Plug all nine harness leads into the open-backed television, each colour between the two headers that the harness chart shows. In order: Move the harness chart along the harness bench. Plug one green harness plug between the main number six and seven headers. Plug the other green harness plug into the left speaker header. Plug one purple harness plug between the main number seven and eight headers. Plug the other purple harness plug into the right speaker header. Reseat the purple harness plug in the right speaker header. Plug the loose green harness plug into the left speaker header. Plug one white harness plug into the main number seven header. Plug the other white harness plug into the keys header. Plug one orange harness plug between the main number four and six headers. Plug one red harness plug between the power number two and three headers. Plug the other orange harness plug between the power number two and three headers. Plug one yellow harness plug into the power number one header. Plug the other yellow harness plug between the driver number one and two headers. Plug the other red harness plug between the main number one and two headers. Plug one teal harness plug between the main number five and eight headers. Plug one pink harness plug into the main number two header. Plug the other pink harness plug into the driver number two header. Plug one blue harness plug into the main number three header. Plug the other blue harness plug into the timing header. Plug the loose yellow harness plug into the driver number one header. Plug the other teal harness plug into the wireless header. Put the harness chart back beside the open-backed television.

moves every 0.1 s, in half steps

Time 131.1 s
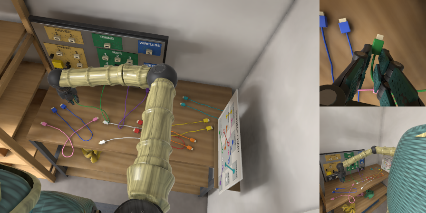C558 R407772425503598518591490540015e517677389

R465500543499572515500e467524500
R467502545501570512500e465518500
R473504552501558512500e467514502
R485506559500544508500e473512500
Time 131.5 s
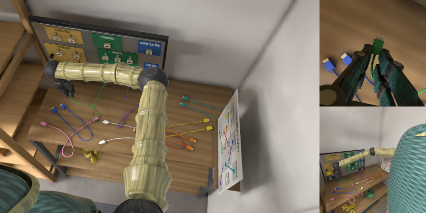C558 R400772435502599516600499493015e509682389

R497508566501524506500e478508501
R506514570502508501500e478504501
R508522558e483510498
R505526538
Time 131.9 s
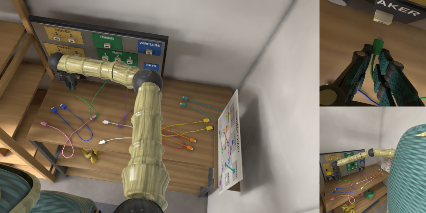C558 R401775449502599515599500486015e504685389

R502520518
hold
hold
hold
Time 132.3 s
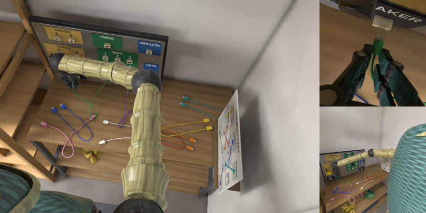C558 R401777450502599516599500486015e502686389

R499500504
R498496509500498500500
R498498509
R500502508
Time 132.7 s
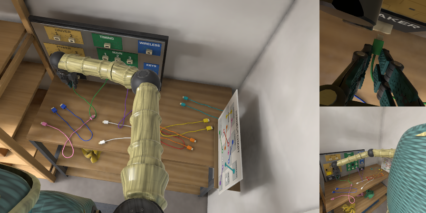C558 R401776452502599516599500487015e502686389

R500508508
R499508506
R500504502
R503504503
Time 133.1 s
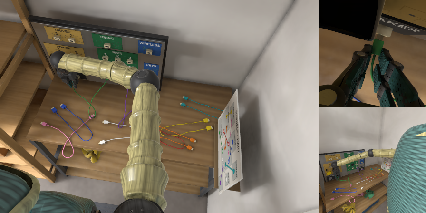C558 R401777453502599516599500487015e501686389

R500504502
R497502503
R497502505
R501502506
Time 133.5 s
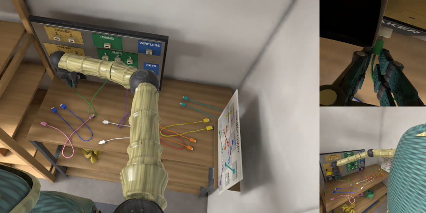C558 R401777453502599516599500487015e500686389

R502502510
R503500512
R503504514502500500500
R503506514
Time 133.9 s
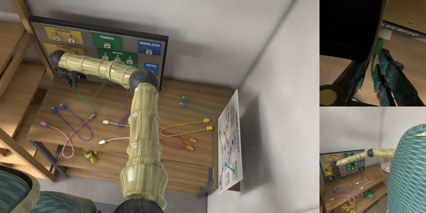C558 R401777454502599516599500487015e500686389

R503504514
hold
hold
hold
R501502506
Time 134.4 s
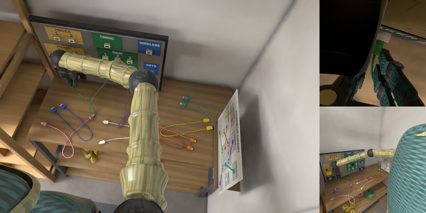C558 R401777455502599516599500487015e500686389

hold
hold
R500502502
R501502498
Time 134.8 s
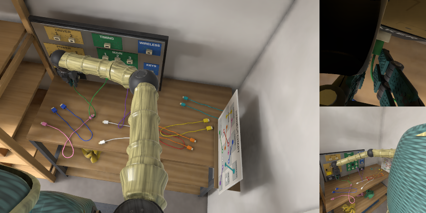C558 R401777455502599516599500487015e500686389

hold
hold
hold
R500502500500500500512
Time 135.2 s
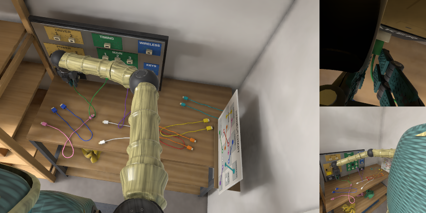C558 R401777455502599517599500488015e500685389

hold
hold
hold
R500500498
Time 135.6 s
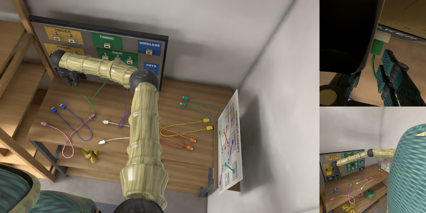C558 R402777455502599517599500488027e500685389

R498492492e508498500
R498484482
R496478468
R495474460
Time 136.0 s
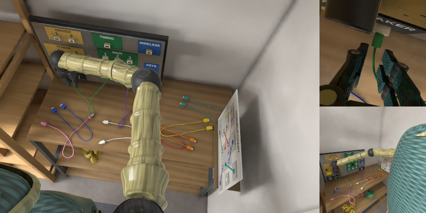C558 R401774452502599517599500488027e503684389

R495484470
hold
hold
hold
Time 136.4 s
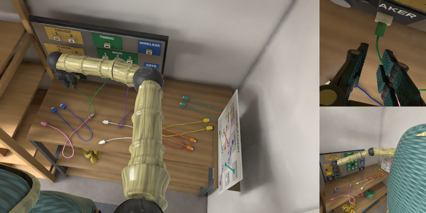C558 R401771447502599517599500488027e504682389

hold
Re499482502
Re493460506
R498500500e487444507
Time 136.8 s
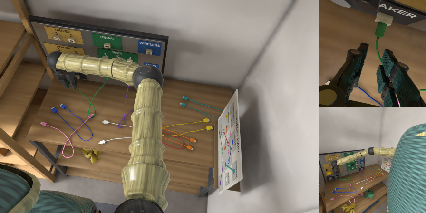C558 R401771447502599517599500488027e503679390

Re481442509
Re479442507
Re488456503
hold
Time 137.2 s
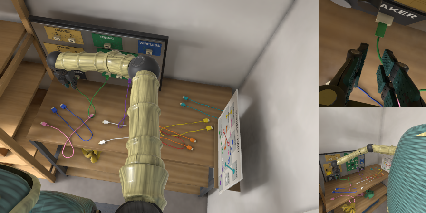C558 R400771447502599517599500487027e499668391

hold
hold
hold
hold
R496500474
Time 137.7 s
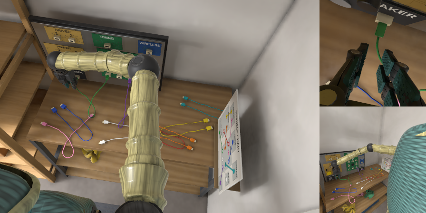C558 R401771447502599517599500487027e499668391

R496498448500500500503
R507492426500494498500e531478501
R526490420498484499504e553474498
R559488428495472497500e579468496
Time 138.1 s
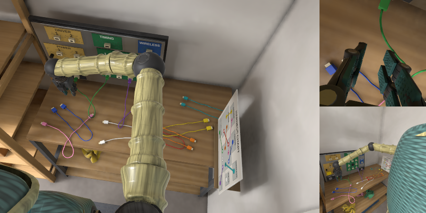C558 R403770433502599516600499493035e506664391

R592486445495462497505e603466492
R610488451493454496500
R609482458493454496506e614466477
R608490454493454496500e613476473
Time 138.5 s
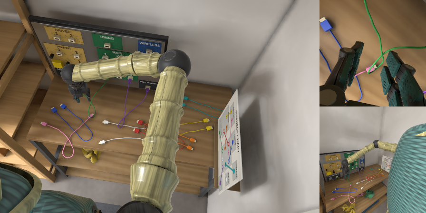C558 R421766424500599514598497520043e529657388

R608492454493454496504e610480468
R609494458495454497500e610476462
R610506453495454497506e607486456
R607508456495454497500e602486453
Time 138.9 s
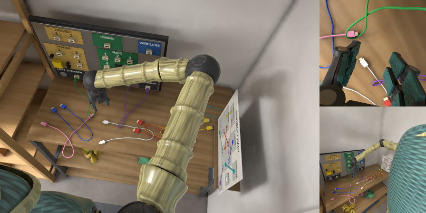C558 R447765412497599510583497555057e552654380

R609514456493454497505e603494447
R609518456496454499500
R606524454496454499505
R607524456496454499500e590496438
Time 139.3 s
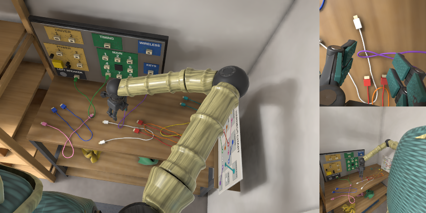C558 R468768404495600507562498578065e574653368

R605526457496456499503e591504431
R605528457498462500500e587506426
R595528459498470500500e577510428
R575522470
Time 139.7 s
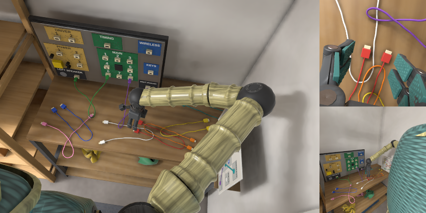C558 R493774393493600503533500594071e592655353

R548518478500496498500
R522512489
R505504497
hold
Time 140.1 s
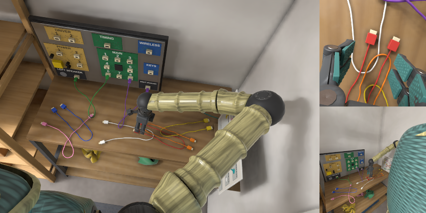C558 R500776391493600502531500595071e597656348

hold
R495522497496500493462
R492540492494502483500
R489550490493502479500
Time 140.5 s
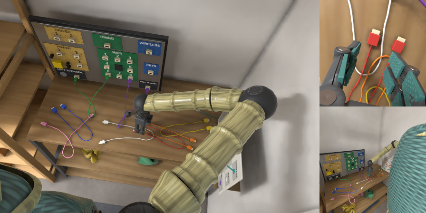C558 R499782390501600499532500595039e592656353

R490548492493502481500e451514546
R494538493495502487500
R497528497
R498524499
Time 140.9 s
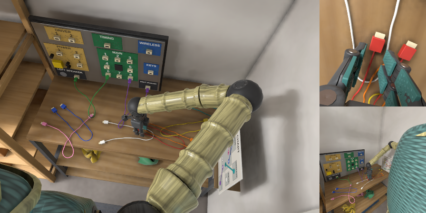C558 R498789389509600496533501594033e584659361

R498522499
R500514500
hold
R500502498
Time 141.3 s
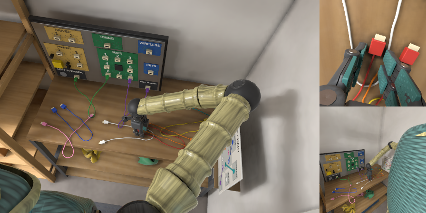C558 R498791389509600496533500594033e583661362

R500502498500500500468
hold
hold
hold
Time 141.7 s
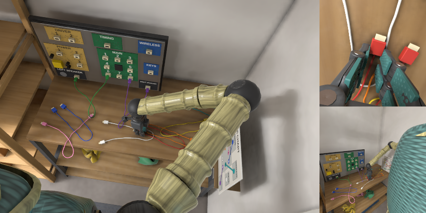C558 R498791388509600496533500594021e583661362

hold
hold
R498488500
R499472496500498500500
R498464482500486500500e521480483
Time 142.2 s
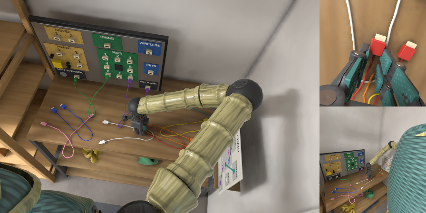C558 R498788388509600496533500595021e584659361

R496468464500470500500e519482483
R494482442500454500500e519486483
R494494430500442500500e512486489
R495504435500446500500e508492492
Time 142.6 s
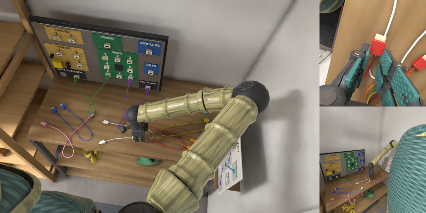C558 R497783375509600501495500600021e587657358

R495510452500460500500e501498498
R497522472500478498500
R498526490
R498530499498500500500
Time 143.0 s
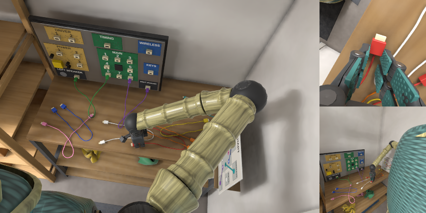C558 R497788370510600502482500598021e586658359

R498528500
R500518500
hold
hold
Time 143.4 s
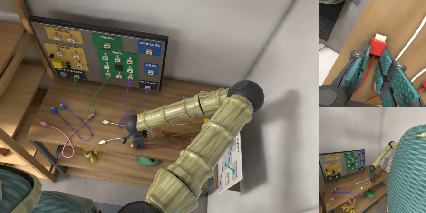C558 R497791370509600501482500598021e585659360

hold
R498502500502500500513
R498498500
R498484500
R498466500e515480486
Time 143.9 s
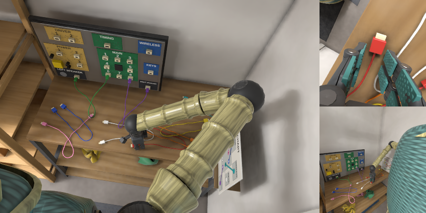C558 R497790370509600502482500598034e585658360

R494448501500502500500e522476480
R487438507500504502505
R466452529501508504500
R440472551499514506505
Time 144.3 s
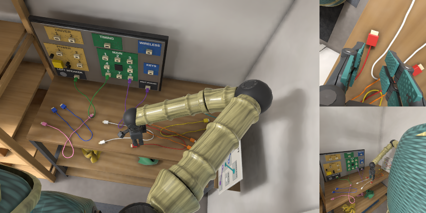C558 R493778373507600503485499599039e587653358

R421490566500520508500e450498543
R414496572501522512505
R414500570501522512500
R414498572501522512505e444506540
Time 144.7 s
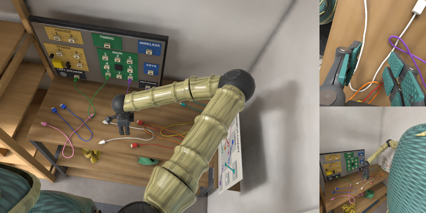C558 R476776388501600501501499600050e574654368

R412500572501522512500e443510538
R418504569499520513500e446512533
R436512552500512508500e451514528
R460522532
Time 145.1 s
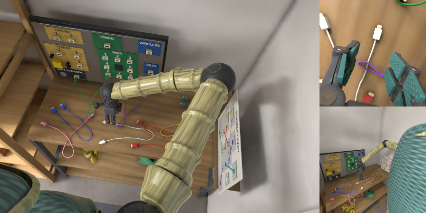C558 R459777401494600500514500599055e562657376

R481514517502502501500
hold
hold
hold
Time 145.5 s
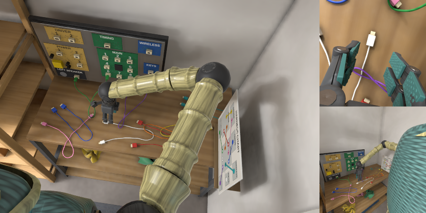C558 R457778404494600501515500599055e559658377

R501520496500498502474
R500540492501494504500
R502548489501494504500
R500542490501494504500
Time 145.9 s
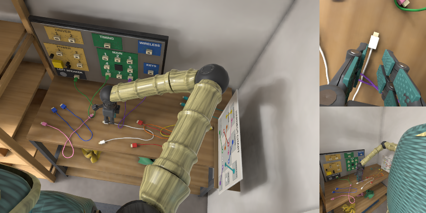C558 R457785402491600502512500599029e559661377

R500534492e503520497
R499528496e502518500
R500524500500500500500
R500522500
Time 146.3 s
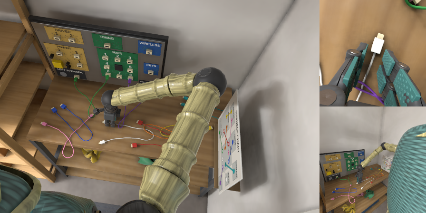C558 R457791401491600501510500599029e558666378

R499510502
hold
hold
R500504498500500500471
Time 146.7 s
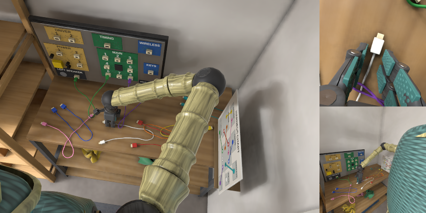C558 R457792402491600501510500599029e557666378

hold
hold
hold
hold
hold
